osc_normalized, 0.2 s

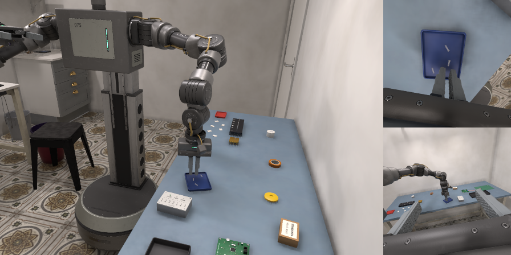R 435 -72 439, 16 99 -7, 98 -15 11, 110. L 485 577 31, 0 0 -100, 23 -97 0, 9. Camera 1260 738 549, -89 -20 -40, -24 97 4

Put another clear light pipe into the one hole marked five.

[0.000, 0.000, 0.000, 0.000, 0.000, 0.000, -1.00, 0.000, 0.000, 0.000, 0.000, 0.000, 0.000, 0.83]
